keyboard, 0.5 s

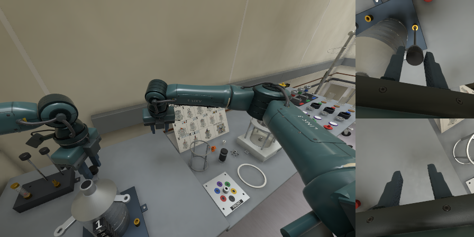R -74 350 433, -7 94 34, 98 1 18, 42. L -262 356 249, 0 100 0, 6 0 100, 32. Base. Camera 573, 0 56 83, 100 0 0

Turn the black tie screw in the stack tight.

L> q12 x13
